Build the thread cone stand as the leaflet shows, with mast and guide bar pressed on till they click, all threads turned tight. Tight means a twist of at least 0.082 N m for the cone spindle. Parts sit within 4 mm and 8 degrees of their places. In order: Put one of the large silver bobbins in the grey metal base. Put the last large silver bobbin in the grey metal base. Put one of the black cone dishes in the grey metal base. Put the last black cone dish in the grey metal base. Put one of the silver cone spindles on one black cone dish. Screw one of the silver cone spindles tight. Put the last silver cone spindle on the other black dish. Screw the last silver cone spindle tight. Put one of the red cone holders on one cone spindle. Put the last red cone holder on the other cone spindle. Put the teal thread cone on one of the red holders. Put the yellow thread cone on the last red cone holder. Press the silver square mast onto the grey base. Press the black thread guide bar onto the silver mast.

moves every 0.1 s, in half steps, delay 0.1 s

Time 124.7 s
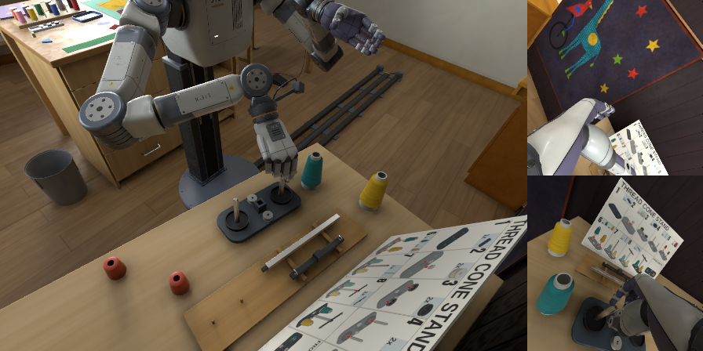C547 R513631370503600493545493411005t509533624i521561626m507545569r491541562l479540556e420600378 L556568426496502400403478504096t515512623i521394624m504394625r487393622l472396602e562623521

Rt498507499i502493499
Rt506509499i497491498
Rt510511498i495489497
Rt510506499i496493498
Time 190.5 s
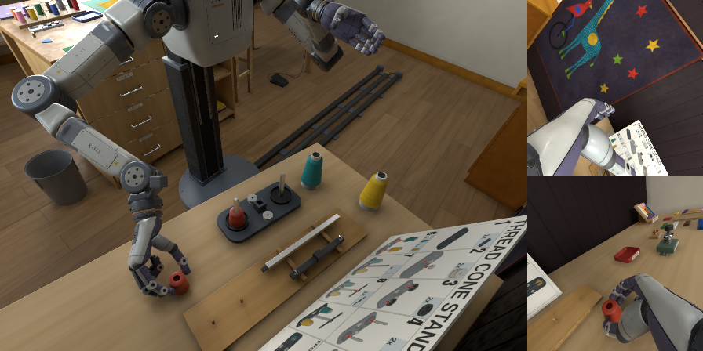C547 R457649312566564460448500415033t515521624i524569625m506569625r490540566l478539560e372602399 L556568426496502400403478504096t515512623i521394624m504394625r487393622l472396602e562623521

Rt500505500i500496500m500495500
Rt499500500i500496500m500501500
Rt500503499i499500500m500499499
Rt500511497i499498499m500495498r500501499l501500499
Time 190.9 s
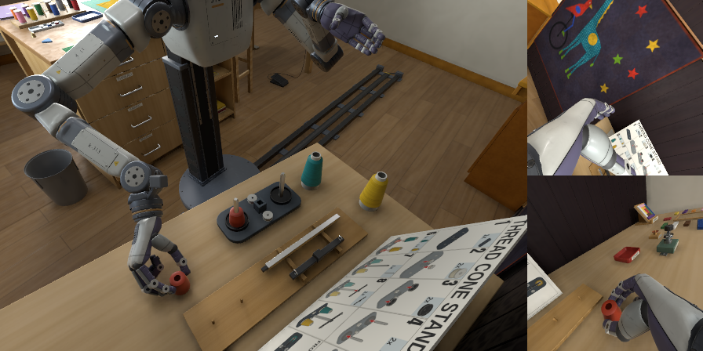C547 R457649312566564460448500415029t515522625i524566625m506567626r490540566l478539560e372602399 L556568426496502400403478504096t515512623i521394624m504394625r487393622l472396602e562623521

Rt501518495i499494498m500492497r500500497l501500497
Rt501518496i499492498m500491497
R500490500m499491497r500500497l501500497
R500470500t501517496i499492498m499490497r500500497l501501497e494470490
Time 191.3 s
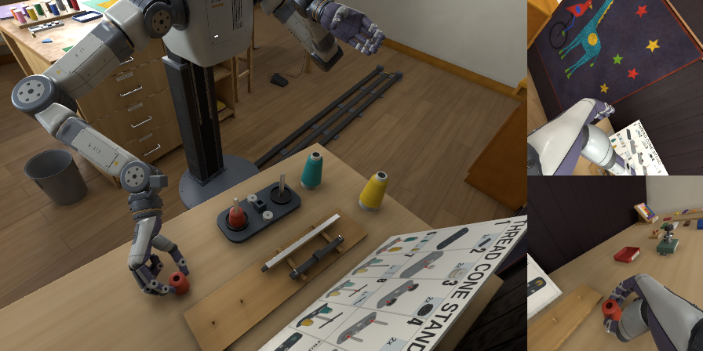C547 R457649312566564460448500415026t515525624i524566625m507567625r490540563l479539557e372602399 L556568426496502400403478504096t515512623i521394624m504394625r487393622l472396602e562623521

R510446509500498500500r500500497e491452485
R525428525t501518495i499491498r500500497l500500498e492446484
R539420543500496500500t501519495r500501497l500500498e496450484
R549418553500496500500m500490496l500500498e502458484
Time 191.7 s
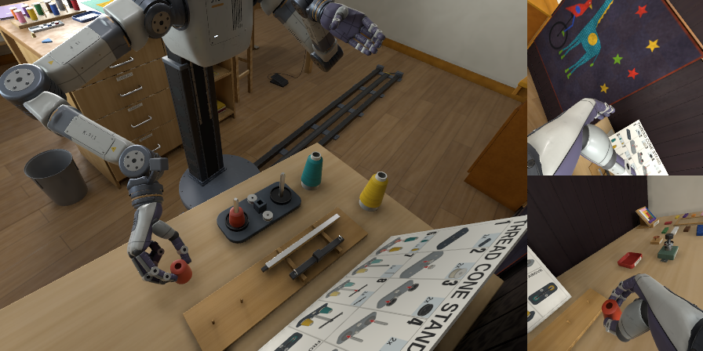C547 R460637315566564461449500414026t515525624i524566625m506566625r490540559l479539554e371594396 L556568426496502400403478504096t515512623i521394624m504394625r487393622l472396602e562623521

R557422561500494500500i499491497r500501498l500501498e510474484
R562428565500494500500e518494484
R567444570500494500500e529524484
R574456578500494500500r499501499l500501499e543554486
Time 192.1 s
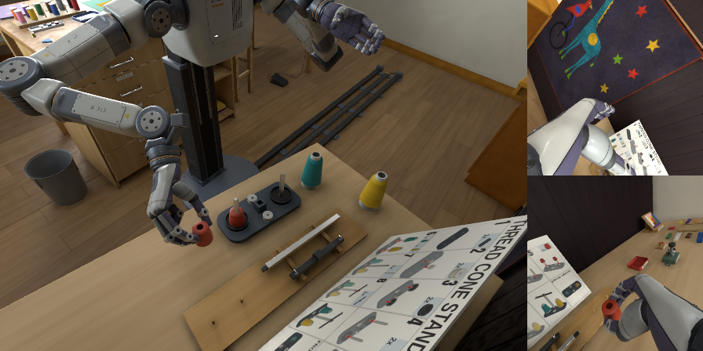C547 R472622327567564463452500412026t515525624i524566625m506566625r491541557l479540552e372589393 L556568426496502400403478504096t515512623i521394624m504394625r487393622l472396602e562623521

R576474583502494500500e556578489
R578486583500494500500e568582490
R580496586500494498500r500502499
R580500586500494498500
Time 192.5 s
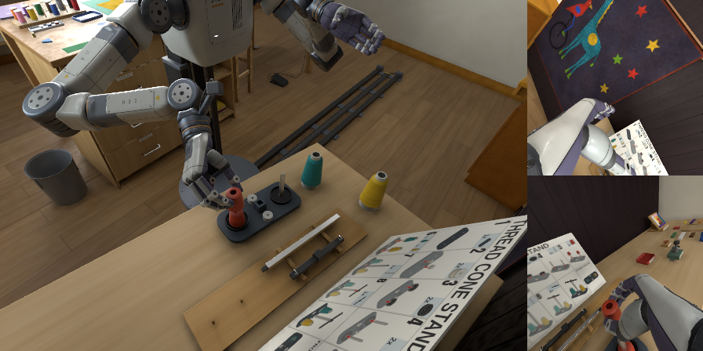C547 R487617344568564465455500411026t515525624i524566625m506566625r490542556l478541551e383602391 L556568426496502400403478504096t515512623i521394624m504394625r487393622l472396602e562623521

R580504584500494500500
R577508581500494500500e592562502
R569512572500494500500e583548506
R557514561e570540509
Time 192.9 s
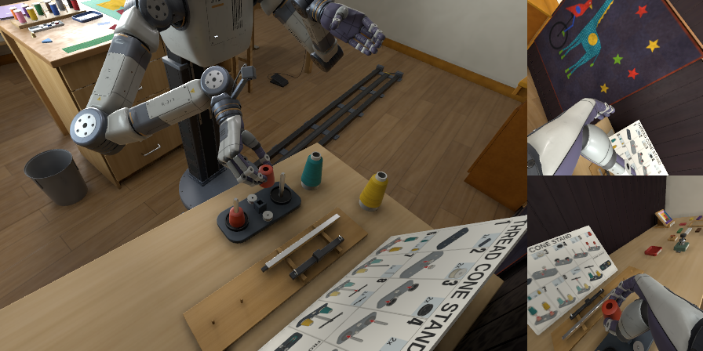C547 R503618361570564468459500409026t515525624i524566625m506566625r490543556l478541551e401617390 L556568426496502400403478504096t515512623i521394624m504394625r487393622l472396602e562623521

R544514548e555530511
R531510534500498500500
R519506521
hold
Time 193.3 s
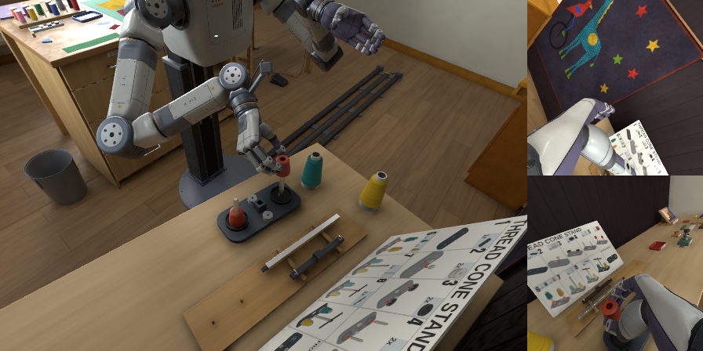C547 R512620370570564469460500408026t515525624i524566625m506566625r490543556l478541551e413624392 L556568426496502400403478504096t515512623i521394624m504394625r487393622l472396602e562623521

hold
hold
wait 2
R500506500500500502500
R500514498499500506500
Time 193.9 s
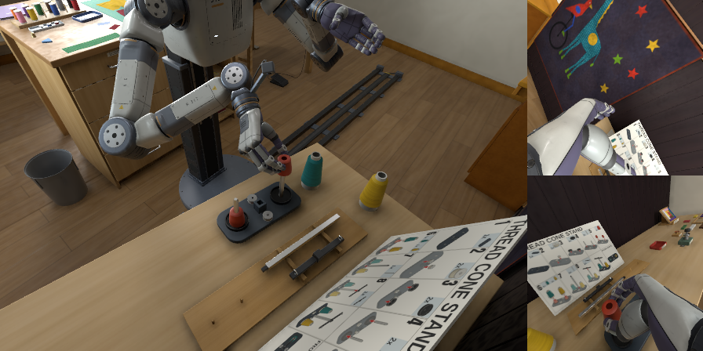C547 R512621370570564469460500408026t515525624i524566625m506566625r490543556l478541551e414624393 L556568426496502400403478504096t515512623i521394624m504394625r487393622l472396602e562623522

R500528498
R500542500499500504500
R500552502
R500556500e483510510
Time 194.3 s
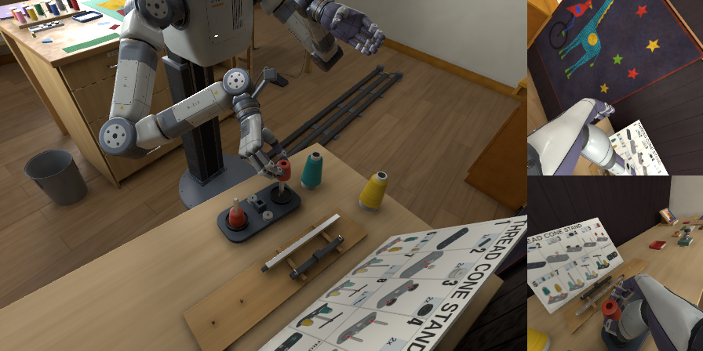C547 R512626370568566469460498408026t515525624i524566625m506566625r490543556l478541551e414626394 L556568426496502400403478504096t515512623i521394624m504394625r487393622l472396602e562623522

R500554500e485508509
R500554500e485510511
R502548500e488510514
R500542500
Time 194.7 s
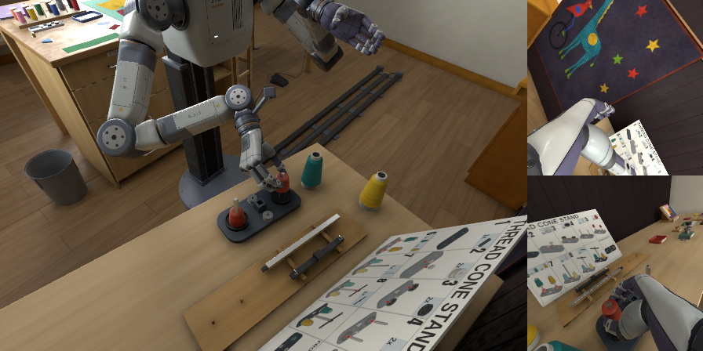C547 R512637370568566469460498408026t515525624i524566625m506566625r490543556l478541551e411628396 L556568426496502400403478504096t515512623i521394624m504394625r487393622l472396602e562624521

R500530500
R500522500
R500512500
hold
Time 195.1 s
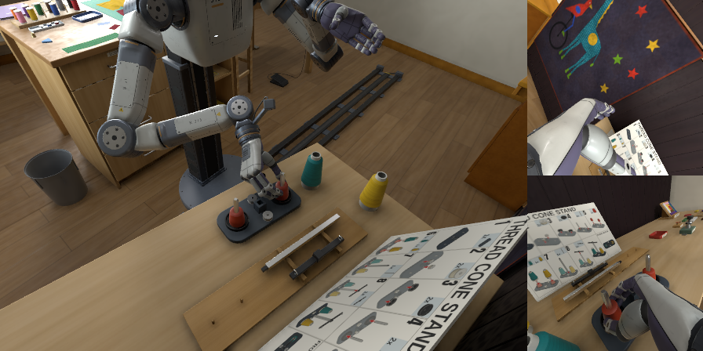C547 R512644370568566469460498408026t515525624i524566625m506566625r490543556l478541551e409629398 L556568426496502400403478504096t515512623i521394624m504394625r487393622l472396602e562623521

hold
R500498500t500515496i499494498m500492497
Rt500505499i500498499m500497499
Rt500499500i500501500m500501500
